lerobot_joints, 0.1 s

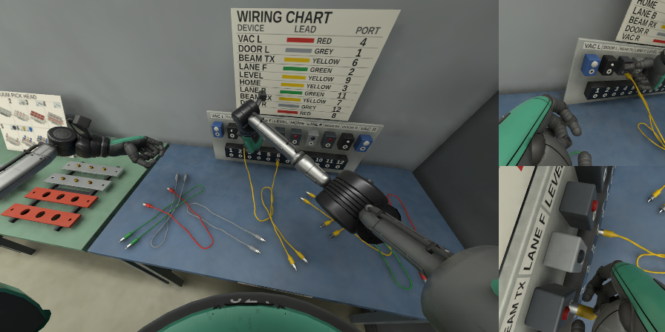R joints 57 -1 -48 61 19 -87 161, 640 15 176, 62 46 -63, -12 -74 -66, 14, tips 17 26 107, 17 66 108, 7 43 68, -10 40 60, -22 41 54. L joints 25 65 -24 86 117 -61 -2, 482 290 216, -22 -73 -65, -97 24 5, 11, tips 17 -28 106, 17 -66 108, 6 -43 74, -10 -40 66, -22 -39 60. Torso joints 385. Base. Head 0 45. Camera 89 0 595, 70 0 -72, 0 -100 0
{"right_j1.pos": 56.8, "right_j2.pos": -0.7, "right_j3.pos": -47.9, "right_j4.pos": 61.3, "right_j5.pos": 18.7, "right_j6.pos": -86.8, "right_j7.pos": 161.0, "right_grip.pos": 15, "right_thumb_x.pos": 17.3, "right_thumb_y.pos": 25.9, "right_thumb_z.pos": 106.7, "right_index_x.pos": 17.3, "right_index_y.pos": 66.3, "right_index_z.pos": 108.1, "right_middle_x.pos": 6.6, "right_middle_y.pos": 43.4, "right_middle_z.pos": 68.2, "right_ring_x.pos": -10.0, "right_ring_y.pos": 40.4, "right_ring_z.pos": 60.0, "right_little_x.pos": -22.2, "right_little_y.pos": 40.6, "right_little_z.pos": 53.9, "left_j1.pos": 25.0, "left_j2.pos": 64.5, "left_j3.pos": -24.3, "left_j4.pos": 86.5, "left_j5.pos": 117.5, "left_j6.pos": -60.6, "left_j7.pos": -2.2, "left_grip.pos": 12, "left_thumb_x.pos": 17.2, "left_thumb_y.pos": -28.5, "left_thumb_z.pos": 106.4, "left_index_x.pos": 17.4, "left_index_y.pos": -65.7, "left_index_z.pos": 107.6, "left_middle_x.pos": 6.4, "left_middle_y.pos": -43.4, "left_middle_z.pos": 74.1, "left_ring_x.pos": -9.9, "left_ring_y.pos": -40.2, "left_ring_z.pos": 66.0, "left_little_x.pos": -21.8, "left_little_y.pos": -39.1, "left_little_z.pos": 59.5, "t1.pos": 385.0, "forward.pos": 0.0, "left.pos": 0.0, "turn_left.pos": 0.0, "pan.pos": -0.1, "tilt.pos": 44.9}

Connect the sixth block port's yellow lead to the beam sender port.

{"right_j1.pos": 56.8, "right_j2.pos": -0.7, "right_j3.pos": -47.8, "right_j4.pos": 61.3, "right_j5.pos": 18.8, "right_j6.pos": -86.8, "right_j7.pos": 161.0, "right_grip.pos": 12, "right_thumb_x.pos": 17.5, "right_thumb_y.pos": 27.3, "right_thumb_z.pos": 106.6, "right_index_x.pos": 17.1, "right_index_y.pos": 65.8, "right_index_z.pos": 108.2, "right_middle_x.pos": 6.6, "right_middle_y.pos": 43.3, "right_middle_z.pos": 72.5, "right_ring_x.pos": -10.0, "right_ring_y.pos": 40.4, "right_ring_z.pos": 61.9, "right_little_x.pos": -22.2, "right_little_y.pos": 40.4, "right_little_z.pos": 56.4, "left_j1.pos": 25.0, "left_j2.pos": 64.5, "left_j3.pos": -24.3, "left_j4.pos": 86.4, "left_j5.pos": 117.5, "left_j6.pos": -60.6, "left_j7.pos": -2.2, "left_grip.pos": 12, "left_thumb_x.pos": 17.4, "left_thumb_y.pos": -27.9, "left_thumb_z.pos": 106.4, "left_index_x.pos": 17.2, "left_index_y.pos": -65.8, "left_index_z.pos": 107.6, "left_middle_x.pos": 6.4, "left_middle_y.pos": -43.5, "left_middle_z.pos": 74.2, "left_ring_x.pos": -9.9, "left_ring_y.pos": -40.1, "left_ring_z.pos": 66.0, "left_little_x.pos": -21.6, "left_little_y.pos": -39.1, "left_little_z.pos": 59.7, "t1.pos": 385.0, "forward.pos": 0.1, "left.pos": 0.0, "turn_left.pos": 0.0, "pan.pos": -0.1, "tilt.pos": 44.8}
